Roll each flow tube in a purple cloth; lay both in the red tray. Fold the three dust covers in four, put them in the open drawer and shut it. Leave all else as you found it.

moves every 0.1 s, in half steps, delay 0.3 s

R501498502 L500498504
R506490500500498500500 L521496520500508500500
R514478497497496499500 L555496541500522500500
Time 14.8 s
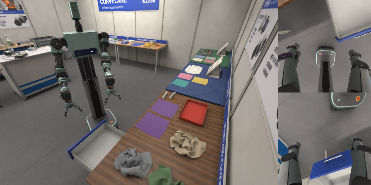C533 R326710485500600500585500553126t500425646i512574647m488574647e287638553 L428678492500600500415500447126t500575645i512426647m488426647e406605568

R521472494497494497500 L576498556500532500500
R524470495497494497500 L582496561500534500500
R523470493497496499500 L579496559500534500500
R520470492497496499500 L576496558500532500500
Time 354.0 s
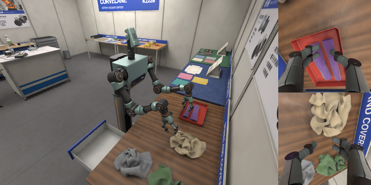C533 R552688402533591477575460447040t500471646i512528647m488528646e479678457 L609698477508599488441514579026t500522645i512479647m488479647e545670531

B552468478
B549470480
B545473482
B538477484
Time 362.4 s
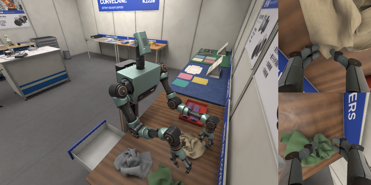C533 R554688341530592473567460438040t500471646i512528647m488528646e489678404 L622722405500600500450500587027t500522645i512479647m488479647e569665464

L499504503
L499502503
hold
hold
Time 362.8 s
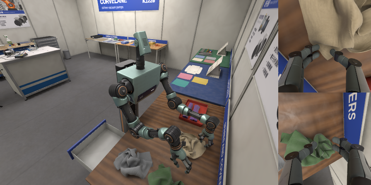C533 R554688341530592473567460438040t500471646i512528647m488528646e489678404 L622723405500600500450500587027t500523645i512479647m488478647e569665464

Lt500495500i500505500m500505500
hold
Li500505500m500505500
Lt500496500i500505500m500505500
Lt500496500i500505500m500505500
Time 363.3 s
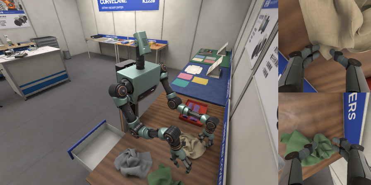C533 R554688342530592473567460438040t500471646i512528647m488528646e489678404 L622723404500600500450500587023t500521645i512481647m488480647e569665464

Lt500496500i500505500m500505500
Lt500496500i500505500m500506500
Lt500496500i500505500m500506500
Lt500496500i500505500m500506500
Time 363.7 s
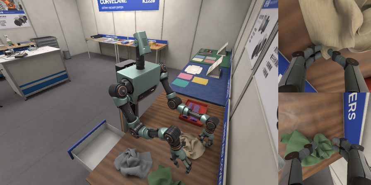C533 R554688342530592473567460438040t500471646i512528647m488528646e489678404 L622723405500600500450500587012t500516645i512486647m488486647e569665464

Lt500496500i500505500m500506499
Lt500496500i500505500m500506499
Lt500496500i500505500m500506499
Lt500496500i500505500m500505500
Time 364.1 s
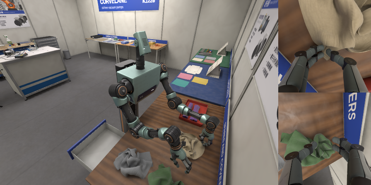C533 R554688341530592473567460438040t500471646i512528647m488528646e489678404 L622723405500600500450500587003t500512645i512491647m488492647e569665464

Lt500495500i500505500
Lt500495500
Lt500494500
Lt500498499
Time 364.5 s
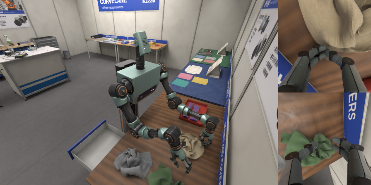C533 R554688342530592473567460438040t500471646i512528647m488528646e489678404 L622723405500600500450500587000t500508646i512496647m488497647e569665464

Lt500489494i500510495m500510495
Lt500480488i500517491m500517491
Lt500475484i500521488m500521488
L497502503
hold
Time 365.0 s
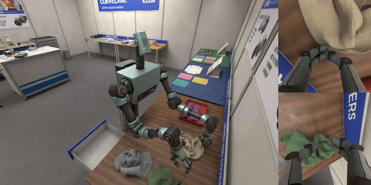C533 R554688342530592473567460438040t500471646i512528647m488528646e489678404 L622723405500600500450500587000t500505645i512499647m488499647e569665464

hold
hold
L498502501
hold
